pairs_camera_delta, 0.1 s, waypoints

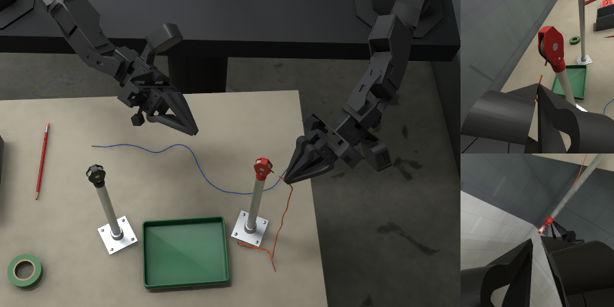R -63 -42 1004, 77 62 -18, 30 -10 95, 12. L 99 40 1008, -67 73 13, -27 -41 87, 2. Camera 1178, 4 -45 -89

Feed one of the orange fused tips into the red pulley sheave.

R: position x=+0 y=+1 z=+0 rotation rx=-0.4 ry=+0.5 rz=-0.2 | L: position x=+0 y=+0 z=+0 rotation rx=-0.1 ry=+0.0 rz=-0.5 grip=-1
